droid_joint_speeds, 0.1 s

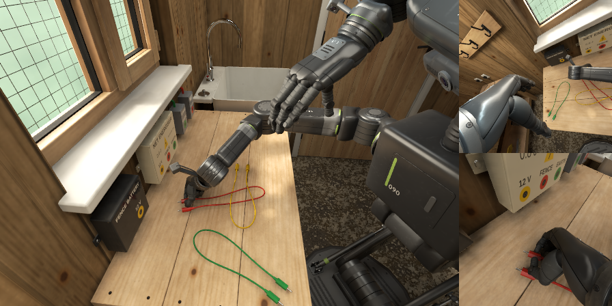R joints 96 38 -93 78 55 -89 147, 662 -311 -1, 43 15 -89, -9 -97 -20, 2, tips 18 33 107, 19 58 108, 6 43 74, -10 40 66, -21 39 60. L joints 153 1 -86 69 104 -99 70, 429 -81 422, 0 0 -100, -100 0 0, 96, tips 15 12 123, 21 -106 124, 4 -106 125, -13 -107 122, -28 -104 102. Torso joints 173. Base. Camera 676 249 641, -23 -75 -62, -95 30 -1

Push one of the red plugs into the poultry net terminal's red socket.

[0.00, 0.00, 0.00, 0.00, 0.00, 0.00, 0.00, 1.00, 0.007, 0.062, -0.049, 0.010, -0.054, -0.048, 0.000, 0.000, 0.000, 0.000, 0.000, 0.000, 0.000, 0.000, 0.000, 0.00, 0.00, 0.00, 0.00, 0.00, 0.00, 0.00, 0.00, 0.000, 0.000, 0.000, 0.000, 0.000, 0.000, 0.000, 0.000, 0.000, 0.000, 0.000, 0.000, 0.000, 0.000, 0.000, 0.000, 0.000, 0.000, 0.00]
